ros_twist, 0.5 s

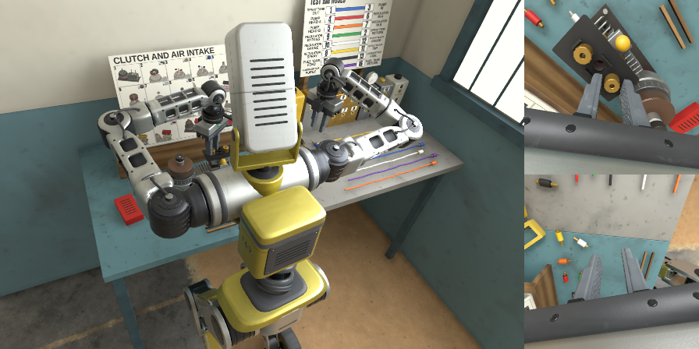R 284 -374 977, 0 0 -100, -97 -26 0, 27. L 381 -25 910, 0 0 -100, -54 84 1, 26. Base. Camera -481 362 1696, 60 -42 -68, -49 -87 10

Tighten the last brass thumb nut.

right_twist: {linear: {x: 0.000, y: 0.000, z: 0.000}, angular: {x: 0.00, y: 0.00, z: 0.00}}
right_gripper: {position: 0.027}
left_twist: {linear: {x: 0.000, y: 0.000, z: 0.000}, angular: {x: 0.00, y: 0.00, z: 0.00}}
left_gripper: {position: 0.000}
cmd_vel: {linear: {x: 0.000, y: 0.000}, angular: {z: 0.000}}
